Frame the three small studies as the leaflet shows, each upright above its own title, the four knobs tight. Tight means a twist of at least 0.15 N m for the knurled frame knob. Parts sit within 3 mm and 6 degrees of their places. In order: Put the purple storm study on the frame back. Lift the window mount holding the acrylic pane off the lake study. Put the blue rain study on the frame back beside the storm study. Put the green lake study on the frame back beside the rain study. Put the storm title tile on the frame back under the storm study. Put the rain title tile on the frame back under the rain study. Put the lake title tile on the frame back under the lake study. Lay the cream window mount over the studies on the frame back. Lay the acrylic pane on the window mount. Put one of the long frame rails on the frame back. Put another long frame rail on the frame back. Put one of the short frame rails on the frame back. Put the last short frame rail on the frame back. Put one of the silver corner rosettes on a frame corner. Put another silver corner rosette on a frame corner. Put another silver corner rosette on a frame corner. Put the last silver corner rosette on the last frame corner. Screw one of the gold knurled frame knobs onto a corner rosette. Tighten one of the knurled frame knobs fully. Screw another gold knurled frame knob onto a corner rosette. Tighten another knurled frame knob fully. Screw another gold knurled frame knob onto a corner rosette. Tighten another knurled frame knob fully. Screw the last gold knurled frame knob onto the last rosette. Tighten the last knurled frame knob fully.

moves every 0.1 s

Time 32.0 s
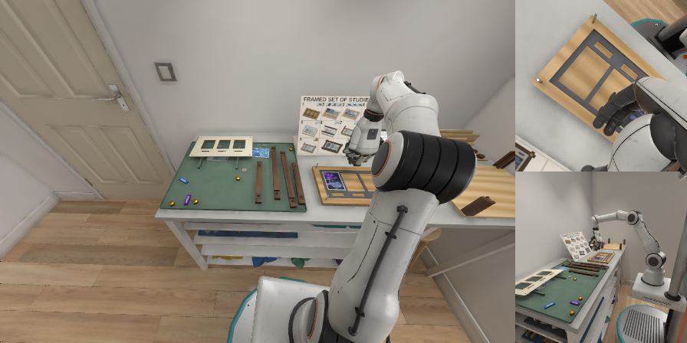C544 R607621411499579561501561421060t522526676i534607678m509607678r486557593l469556585e560548304

B499517500
B499524500
B498530500
B497536500
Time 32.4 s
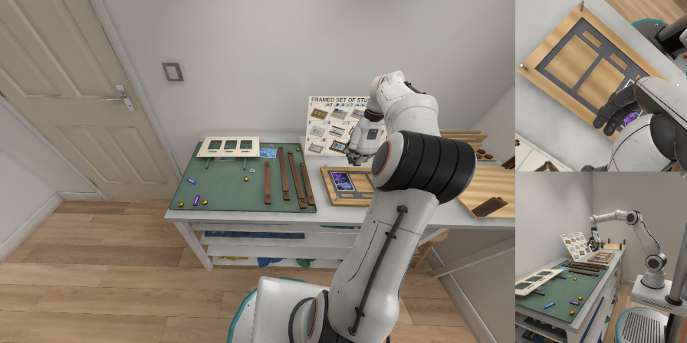C544 R607621411499579561501561421060t522526676i534607678m509607678r486557593l469556585e562548304

B497542500
B497548501
B497553501
B496557500
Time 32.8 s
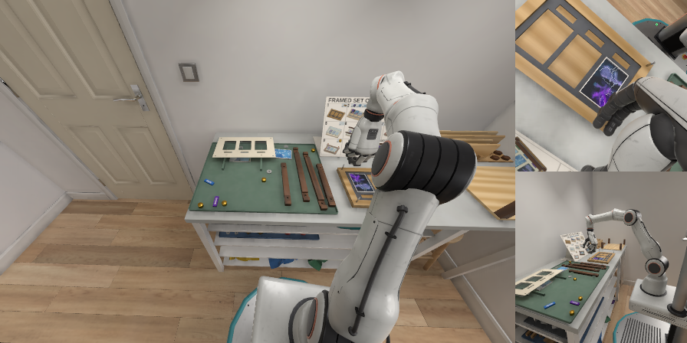C544 R607621411499579561501561421060t522526676i534607678m509607678r486557593l469556585e563548304

B496561500
B496564500
B496568501
B495571501
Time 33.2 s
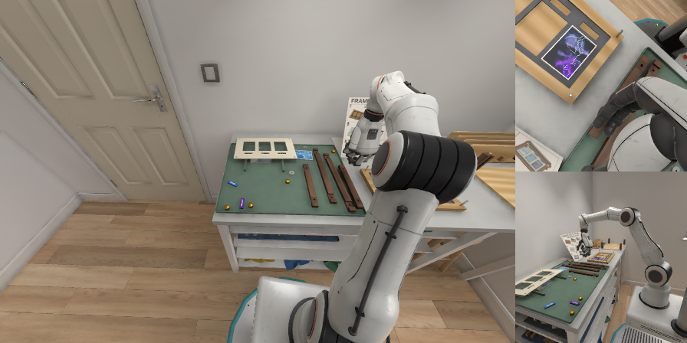C544 R607621411499579561501561421060t522526676i534607678m509607678r486557593l469556585e564548304

B495572500
B495573500
B495572501
B495573501
